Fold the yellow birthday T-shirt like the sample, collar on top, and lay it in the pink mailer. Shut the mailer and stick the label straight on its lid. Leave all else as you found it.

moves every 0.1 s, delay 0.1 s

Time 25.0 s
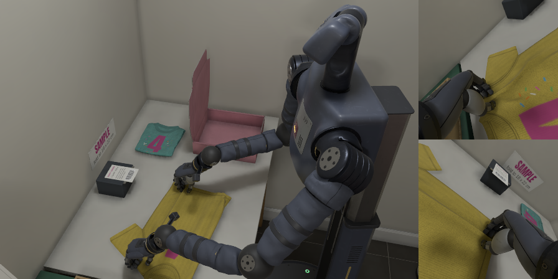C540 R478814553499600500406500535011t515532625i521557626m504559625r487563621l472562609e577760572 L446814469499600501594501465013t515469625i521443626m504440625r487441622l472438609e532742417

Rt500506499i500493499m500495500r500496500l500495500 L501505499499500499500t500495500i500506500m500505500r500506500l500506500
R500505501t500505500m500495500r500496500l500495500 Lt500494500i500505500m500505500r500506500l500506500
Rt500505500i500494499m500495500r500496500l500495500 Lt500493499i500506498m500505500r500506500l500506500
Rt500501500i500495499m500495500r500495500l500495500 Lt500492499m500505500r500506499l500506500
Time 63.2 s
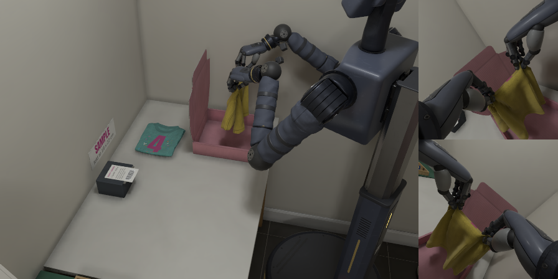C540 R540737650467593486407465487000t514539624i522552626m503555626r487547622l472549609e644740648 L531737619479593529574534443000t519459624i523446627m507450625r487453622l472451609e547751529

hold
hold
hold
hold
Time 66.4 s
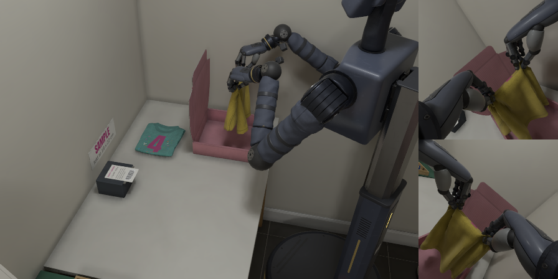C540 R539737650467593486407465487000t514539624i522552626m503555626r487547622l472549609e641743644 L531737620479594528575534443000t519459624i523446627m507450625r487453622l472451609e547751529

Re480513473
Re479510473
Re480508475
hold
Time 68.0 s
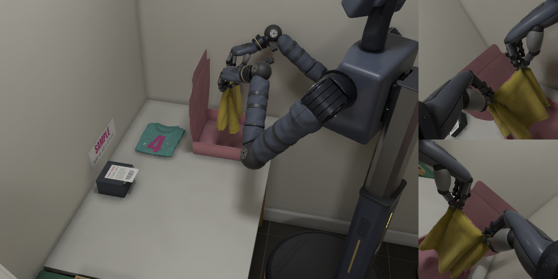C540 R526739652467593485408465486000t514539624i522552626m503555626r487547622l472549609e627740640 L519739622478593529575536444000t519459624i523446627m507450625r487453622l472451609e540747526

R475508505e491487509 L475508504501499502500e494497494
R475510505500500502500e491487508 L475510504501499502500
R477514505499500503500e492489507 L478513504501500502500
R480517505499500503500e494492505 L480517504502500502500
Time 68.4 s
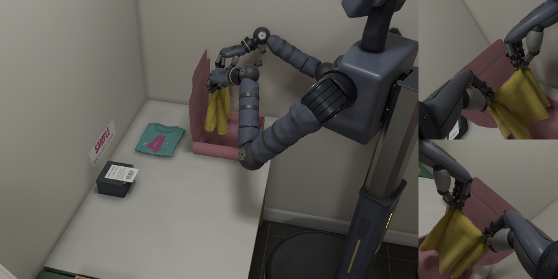C540 R515742654464592485409462485000t514539624i522552626m503555626r487547622l472549609e623735644 L508742624475592530574538445000t519459624i523446627m507450625r487453622l472451609e538746524

R484520504500501503500t507540477e495495502 L483521503502500502500
R487523503e495499497 L487523503502500502500
R491525502500500502500e496503494 L491525502
R495526501500500502500 L495526500501499501500
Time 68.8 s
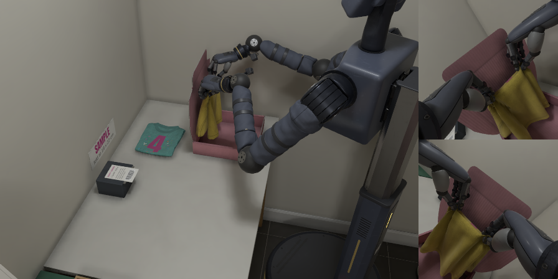C540 R508752656461591484410459486000t514539624i522552626m503555626r487547622l472549609e621734643 L501752625473591532573541445000t519459624i523446627m507450625r487453622l472451609e539748521

R498524500 L498524500
R500521500 L500521500
R500514500 L500515500
R500509500 L500508500
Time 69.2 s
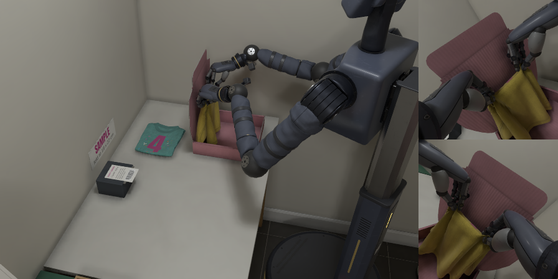C540 R507762656460590484410458486000t514539624i522552626m503555626r487547622l472549609e620736641 L499762625472590532573542446000t519459624i523446627m507450625r487453622l472451609e542750519

L500503500
hold
L501500499
hold
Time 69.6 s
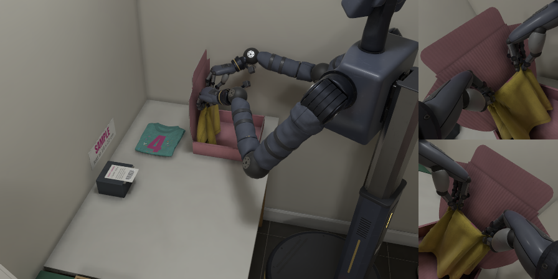C540 R507764656460590484410458486000t514539624i522552626m503555626r487547622l472549609e620736640 L499763626472590533573542446000t519459624i523446627m507450625r487453622l472451609e542750519

hold
hold
L500500500
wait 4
R502501499 L502501499
R505502499500500501500 L505502499500500501500
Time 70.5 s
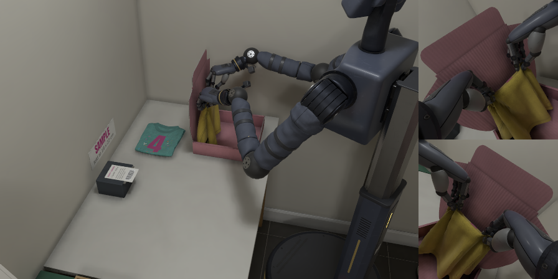C540 R507764656460590484410458486000t514539624i522552626m503555626r487547622l472549609e621736640 L500764625472590533573542446000t519459624i523446627m507450625r487453622l472451609e543750518

R510505498 L510504498501500502500
R515506497499500502500 L514505496
R519506496499500502500 L518506495501500501500
R521507495499500502500 L521506495501500502500
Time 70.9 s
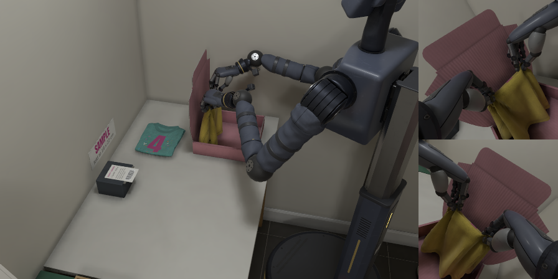C540 R513766655458589484411456487000t514539624i522552626m503555626r487547622l472549609e627741640 L505766624470589534572544447000t519459624i523446627m507450625r487453622l472451609e547753516

R522506494 L522506494
R522505495500500501500 L522505494501500501500
R522504495 L522504495e511505493
R522504494 L522504495e510504493
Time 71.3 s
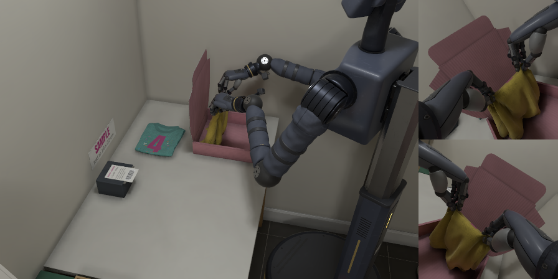C540 R522768652456588484412454487000t514539624i522552626m503555626r487547622l472549609e638746638 L515768622469588535572546447000t519459624i523446627m507450625r487453622l472451609e553756513

R522504495 L521504494e512505493
R521505495500500501500 L521506494e513505494
R521507495500500500500 L521507495e513505494
R520509495 L520509495e512504495
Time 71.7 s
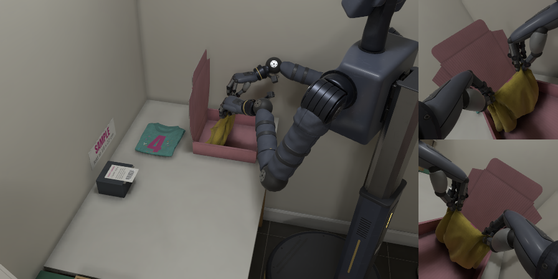C540 R532771650456588484412454487000t514539624i522552626m503555626r487547622l472549609e648749637 L524771619469588535572546447000t519459624i523446627m507450625r487453622l472451609e558758510

R519511495500499498500 L519511495499500499500
R517512495 L518512495499500498500
R516514496500500498500 L517514496499500498500
R516515496500500498500 L516515496499500499500
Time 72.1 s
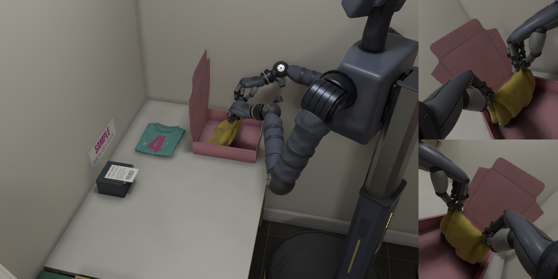C540 R540776648458589484411456487000t514539624i522552626m503555626r487547622l472549609e655751636 L532776617471589534572544447000t519459624i523446627m507450625r487453622l472451609e563760508

R514514496 L514514496499500499500
R511512497500500499500 L511512497499500499500
R508509498 L507509498
R504506499501500499500 L504506498
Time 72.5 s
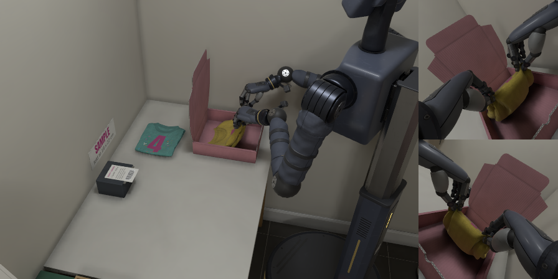C540 R545781646459590484411457487000t514539624i522552626m503555626r487547622l472549609e660752634 L537781616472590533573543446000t519459624i523446627m507450625r487453622l472451609e567761506

R502503499 L502503499
hold
hold
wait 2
R497497501 L497497500499500499500
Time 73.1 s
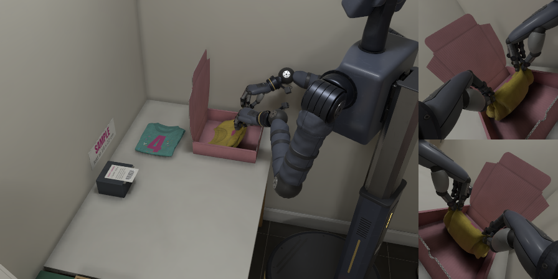C540 R545782646460590485410458486000t514539624i522552626m503555626r487547622l472549609e660752634 L538782616472590533573542446000t519459624i523446627m507450625r487453622l472451609e568761506

R494493502500499499500 L494493501
R488487503 L488487503499500499500
R484480504500500498500 L484481504499501499500e483496508
R482474504500500497500 L482473505499501498500e480494511
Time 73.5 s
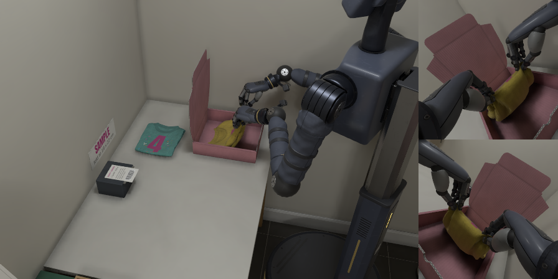C540 R542778647461591484410459486000t514539624i522552626m503555626r487547622l472549609e655750636 L534778617473591532574541446000t519459624i523446627m507450625r487453622l472451609e563760509

R482469504501500497500 L482468504498500497500e481494514
R486465503501500497500 L486465502
R490463501 L490464501498500498500
R493462499500499498500 L493463500
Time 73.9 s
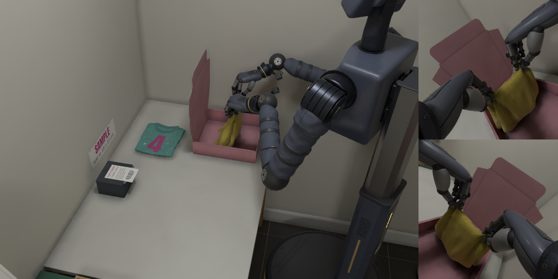C540 R535764649465593485408463485000t514539624i522552626m503555626r487547622l472549609e647746642 L527764618476593530574537444000t519459624i523446627m507450625r487453622l472451609e556757515

R495462499501499498500 L495462500499500499500e478489515
R498463498501500498500 L498463498499500499500e472486514
R501464497 L500464496499500499500e479488515
R504468494 L504468494
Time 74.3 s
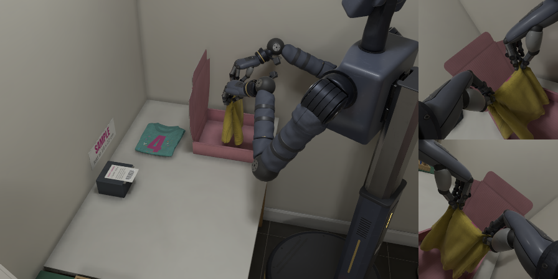C540 R533748648468594486407466485000t514539624i522552626m503555626r487547622l472549609e642741647 L526748618478593528575535444000t519459624i523446627m507450625r487453622l472451609e547752521

R507473493 L507473493
R507481494 L507481494
R505489496 L505489496
R501495498 L502495498
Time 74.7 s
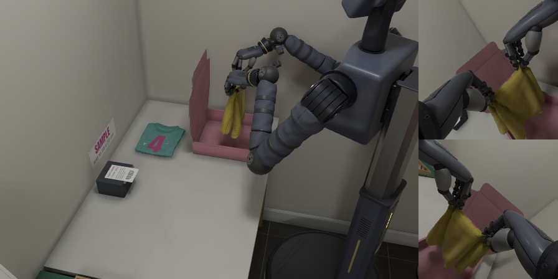C540 R536738645468594486407466485000t514539624i522552626m503555626r487547622l472549609e642739649 L528738615478594528575534444000t519459624i523446627m507450625r487453622l472451609e546751525

hold
R500500500 L499500500
hold
hold
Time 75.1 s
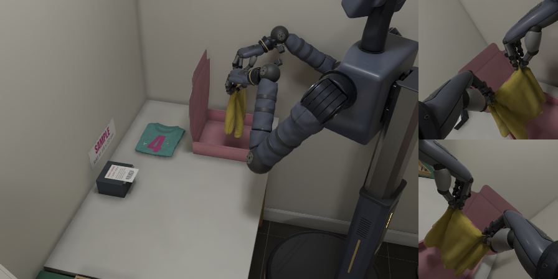C540 R536737645468594486407466485000t514539624i522552626m503555626r487547622l472549609e642739649 L528737615478594528575534444000t519459624i523446627m507450625r487453622l472451609e546751525

hold
hold
hold
R502500498500501500500 L501500498500501500500
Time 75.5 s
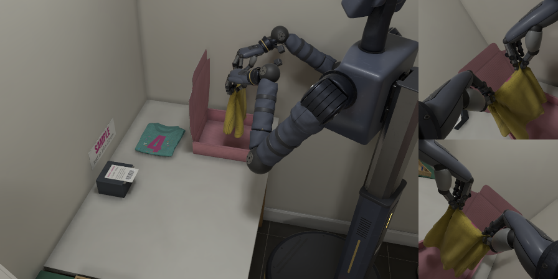C540 R536737645468594486407466485000t514539624i522552626m503555626r487547622l472549609e642739649 L528737615478594528575534444000t519459624i523446627m507450625r487453622l472451609e546751525

R504500495500503500500 L501500496500503500500
R507499491500506500500 L501499493500506500500
R511499486500508500500 L502499490500509500500
R513500482500510500500 L502500487500511500500
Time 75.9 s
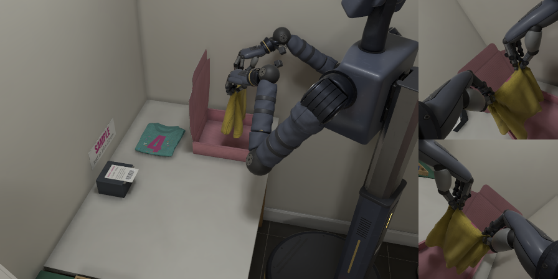C540 R538737643467594488406466491000t514539624i522552626m503555626r487547622l472549609e645741647 L529737613480594529571534439000t519459624i523446627m507450625r487453622l472451609e544751520

R515500480500512500500 L502500485500512500500
R515500479500512499500 L502500485500512500500
R515500479500512499500 L503500486500512500500
R513500481500511500500 L503499487500511500500
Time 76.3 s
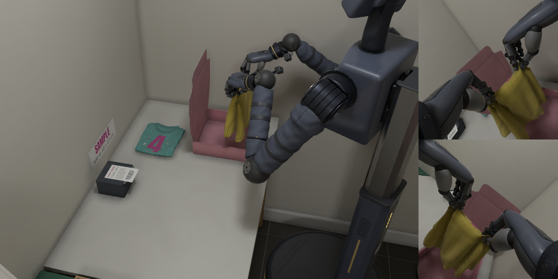C540 R544737634466594494406466508000t513539624i522552626m503555626r487547622l472549609e649747641 L530737607486594532559534427000t519459624i523446627m507450625r487453622l472451609e541750509

R512500485500510500500 L502499489500510499500
R509500489500507500500 L501500492500507499500
R505499494500504500500 L500500495500504500500
R502500498
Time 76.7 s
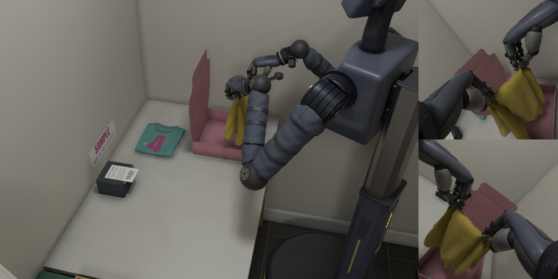C540 R549737628465594498408466520000t513539624i522552626m503555626r487547622l472549609e650750636 L531737603490594534550534420000t519459624i523446627m507450625r487453622l472451609e539748502

L500500500500501500500
hold
hold
hold
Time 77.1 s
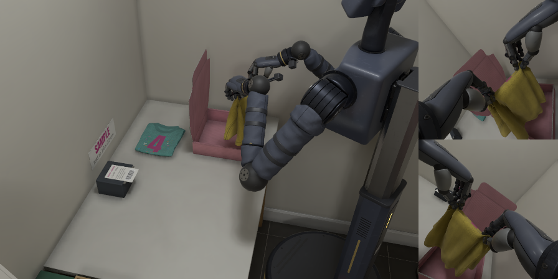C540 R549737628465594498408466521000t513539624i522552626m503555626r487547622l472549609e650750635 L531737603491594534548534419000t519459624i523446627m507450625r487453622l472451609e538748502

B500500502
B500500507
B500500515
B500500524
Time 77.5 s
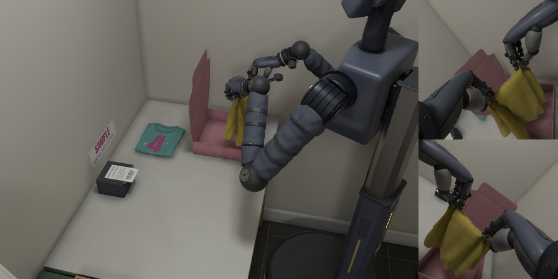C540 R548737627465594498408466519000t513539624i522552626m503555626r487547622l472549609e648750636 L530737601490594534549534420000t519459624i523446627m507450625r487453622l472451609e539748500

B500500533
R499499498 B500500541
L499500499 B500500547
B500500554
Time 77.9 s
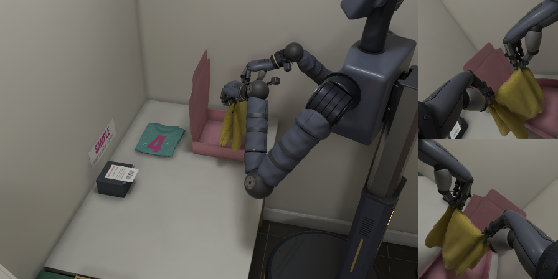C540 R539737617465594494406466509000t513539624i522552626m503555626r487547622l472549609e636750637 L524737590487594532558534426000t519459624i523446627m507450625r487453622l472451609e545748489

L500500499 B500500560
B500500566
R500500499 B500500570
B500500574
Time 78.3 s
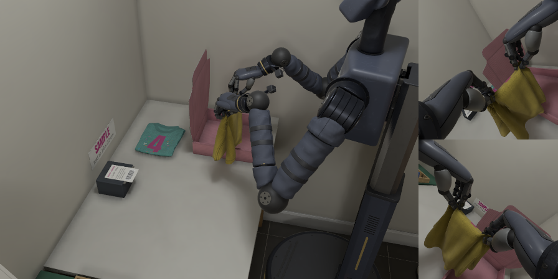C540 R526737597467594488406466492000t513539624i522552626m503555626r487547622l472549609e617750635 L517737568481594529571534438000t519459624i523446627m507450625r487453622l472451609e556748472

L500500499500499500500 B500500577
B500500580
B500500582
L501499499 B500500582
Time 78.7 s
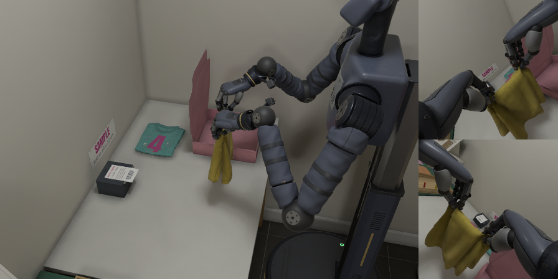C540 R516737570471594480411466470000t514539624i522552626m503555626r487547622l472549609e595750628 L513737539474594524584534457000t519459624i523446627m507450625r487453622l472451609e575748455

B500500582
B500500580
B500500578
B500500575
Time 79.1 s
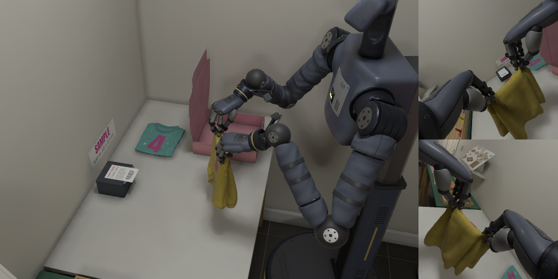C540 R512737540477594474421466449000t514539624i522552626m503555626r487547622l472549609e575750616 L517737509469594517592534479000t519459624i523446627m507450625r487453622l472451609e597748443

B500500572
L500500501 B500500567
Lm498511494 B500500561
B500500554
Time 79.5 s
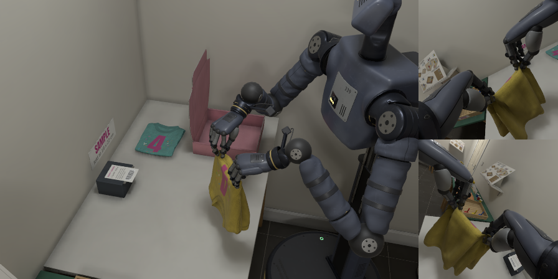C540 R515737513483594469434466433000t514539624i522552626m503555626r487547622l472549609e560750601 L526737485466594510594534499000t519459624i522446627m506450625r487453622l472451609e618748437

B500500548
Li496529486 B500500541
B500500533
R500500502 B500500525
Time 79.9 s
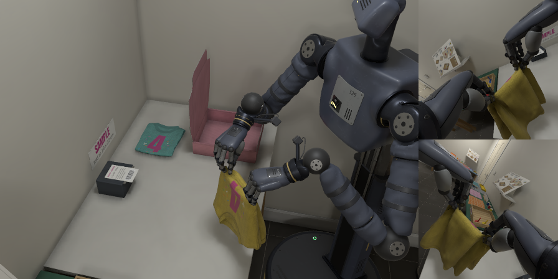C540 R519737497487594467444466425000t514539624i522552626m503555626r487547622l472549609e553750591 L535737470465594505593534512000t518458624i522446627m502453624r487453622l472451609e631748436

L500500501 B500500517
R499499502 L499500502 B500500509
B504500497
B513500480
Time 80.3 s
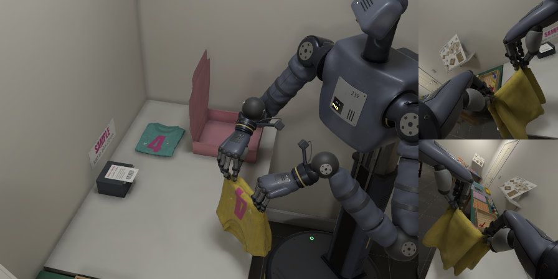C540 R521737492489594467447466422000t514539624i522552626m503555626r487547622l472549609e551750589 L538737466465594504593534516000t518458624i522446627m502453624r487453622l472451609e633748436

L498500500500501500500 B525499461
R495502500 B535498447
R494503501 B541498440
B541498440
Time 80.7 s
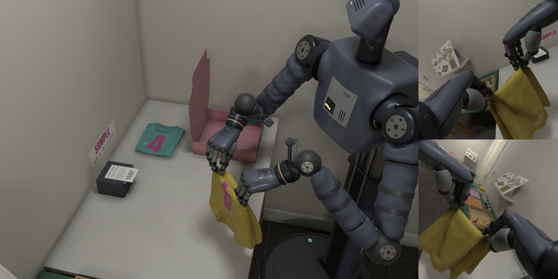C540 R505737502484594468438466429000t514539624i522552626m503555626r487547622l472549609e546750596 L519737474465593508594534504000t518458624i522446627m502453624r487453622l472451609e606748432

R501500501500501500500 B537498445
B529499456
B518499474
hold
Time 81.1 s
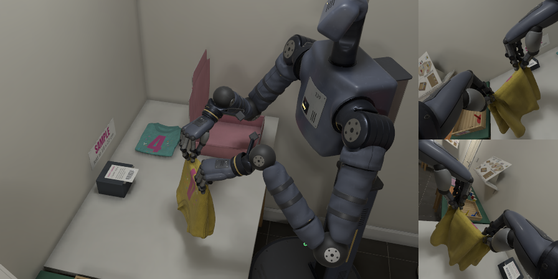C540 R487738517480594471427466440000t513539624i522552626m503555626r487547622l472549609e543751601 L496738487468594513594534489000t518458624i522446627m502453624r487453622l472451609e580748431

R503498498 L504498498
hold
hold
hold
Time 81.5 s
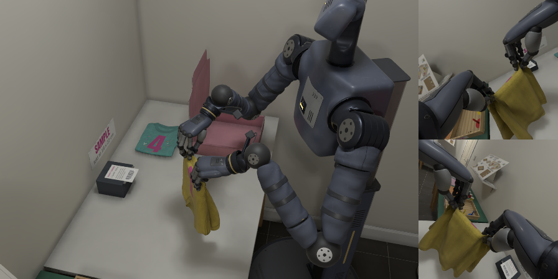C540 R487737517479594471427466441000t513539624i522552626m503555626r487547622l472549609e543751601 L496737487467594514593534489000t518458624i522446627m502453624r487453622l472451609e580748431

R498500501500499500500
hold
hold
hold
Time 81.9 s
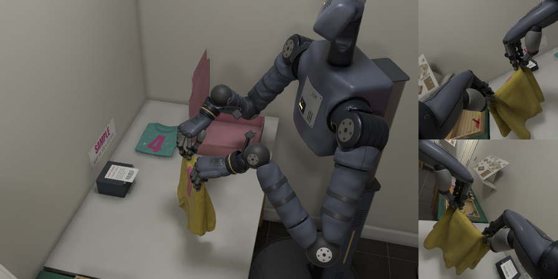C540 R487737517480594471428466440000t513539624i522552626m503555626r487547622l472549609e542750601 L496737487468594514593534489000t518458624i522446627m502453624r487453622l472451609e580748431

hold
hold
R498500502500501500500 L497500502500501500500
R497500504500503500500 L493500504500503500500
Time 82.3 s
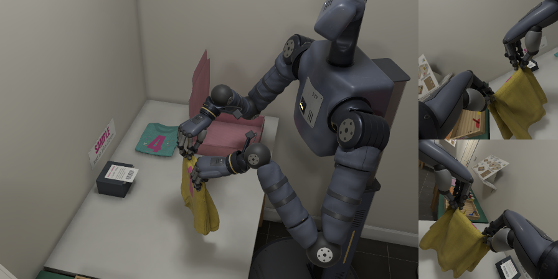C540 R487737517480594471428466440000t513539624i522552626m503555626r487547622l472549609e543750601 L495737487468594514593534489000t518458624i522446627m502453624r487453622l472451609e579748431

R495500508500505500500 L487500507500505500500
R492500512500507501500 L481500510500507501500
R489501515500510501500 L476501513500509501500
R487501516500511501500 L473501515501511501500
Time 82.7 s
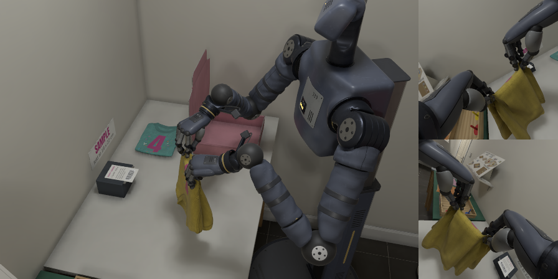C540 R484737521476593473423465447000t513539624i522552626m503555626r487547622l472549609e544751602 L489737491468593516592535480000t518458624i522446627m502453624r487453622l472451609e573746433

R487502516500511501500 L473501516501511501500
R488502516500511501500 L473501516500511501500
R489503516500511501500 L474502516500511501500
R489503516500512500500 L475503516501511501500
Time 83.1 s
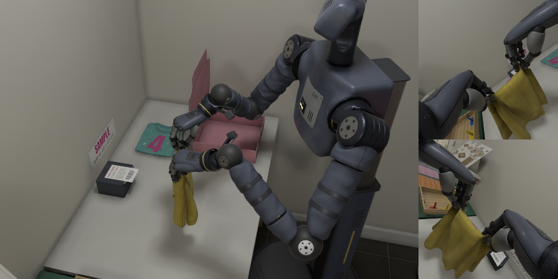C540 R478738528471593477415464461000t513539624i522552626m503555626r487547622l472549609e546752603 L477738498471593522587535466000t518458624i522446627m502453624r487453622l472451609e564743435

R489504516500512500500 L476503516501511501500
R489504515500511501500 L477504516501511501500
R489504514500511501500 L477504516501511501500
R490504514500511501500 L478505516500511501500
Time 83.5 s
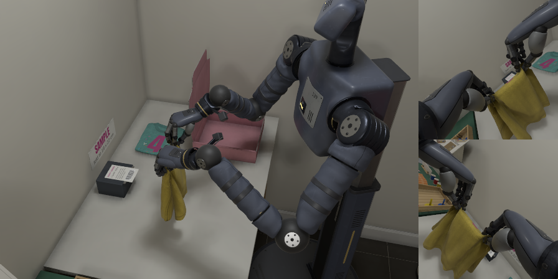C540 R473740535467593482410463476000t513539624i522552626m503555626r487547622l472549609e548753602 L467740505474593527580536452000t518458624i522446627m502453624r487453622l472451609e555738438

R490506515500512501500 L479505516500511501500
R490506515500512501500 L480506516501511501500
R491506514500511501500 L480506515501511501500
R491507513500511501500 L480506515501511501500
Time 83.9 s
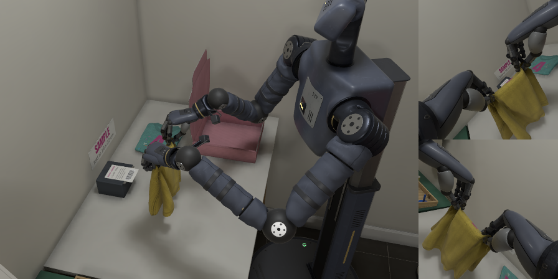C540 R468742542463592488408462492000t513539624i522552626m503555626r487547622l472549609e551755600 L458742513478592532570538439000t518458624i522446627m502453624r487453622l472451609e547734444

R490508514500511501500 L481508516500511502500
R490510515500510501500 L481510517500510502500
R491514515500508502500 L482514518501508501500
R492518514500507502500 L483518518501506501500
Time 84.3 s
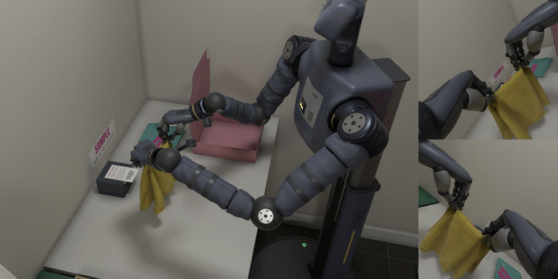C540 R464746548460592494408461506000t513539624i522552626m503555626r487547622l472549609e554756599 L449746520482592536559539429000t518458624i522446627m502453624r487453622l472451609e539729453

R493522513500506501500 L485522517501505501500
R494525511500506501500 L488525514501505501500
R497528507501505502500e514504502 L494528508501505501500
R502529501501504502500e515504501 L500529503501504501500e500501509
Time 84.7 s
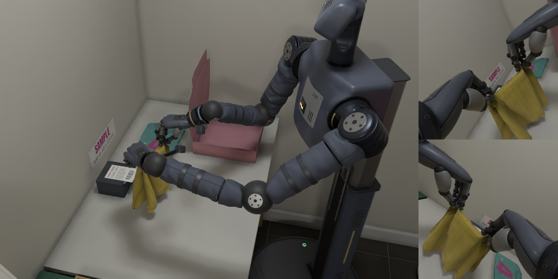C540 R460757554458591497410459515000t512540624i522552626m503555626r487547622l472549609e559758600 L443757527485591539552541425000t518458624i522446627m502453624r487453622l472451609e535727463

R511527495500503501500 L509528496e507508494
R518524490 L517524490e515516485
R523519487500500501500 L523519485501500501500e521522480
R525515485500500502500 L525515484502500501500e524522478
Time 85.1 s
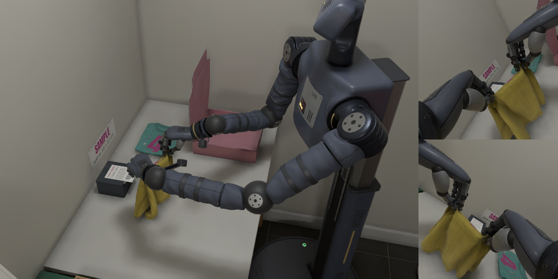C540 R466768551457590499411457518000t512540624i522552626m503555626r487547622l472549609e568760599 L448768525485590540550542424000t518458624i522445627m502453624r487453622l472451609e541733458

R526513483500500502500 L526513483502500501500
R526511483501500502500e517502498 L525511482502500501500
R526511483e510500504 L525511482502500501500
R525513483500500501500e512500501 L525513483e527516486
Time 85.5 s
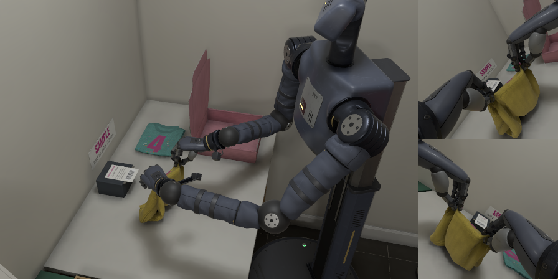C540 R477774544454589500413454517000t512540624i522552626m503555626r487547622l472549609e576761598 L459774518483589543550545426000t518458624i522445627m502453624r487453622l472451609e552741449

R524516484500500501500e516501496 L524516484501500501500
R523519485e511500499 L522518485
R521521487e504500504 L520521486
R518524488500500500500e505500502 L518524488
